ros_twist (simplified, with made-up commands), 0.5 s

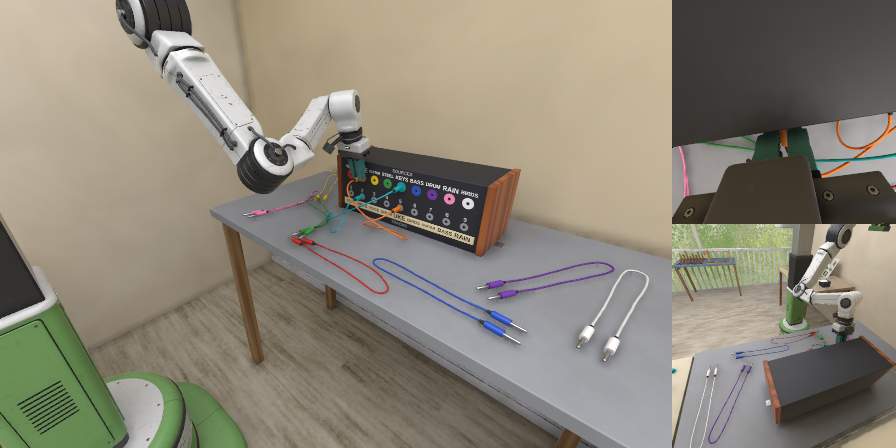R 766 -191 987, 25 -2 -97, -6 -100 0, 12. Base. Camera 3 -770 1289, 67 60 -45, 66 -75 -3

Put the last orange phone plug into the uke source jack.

twist: {linear: {x: 0.000, y: 0.000, z: 0.000}, angular: {x: 0.00, y: 0.00, z: 0.00}}
gripper: {position: 0.031}
cmd_vel: {linear: {x: -0.001, y: 0.000}, angular: {z: -0.001}}
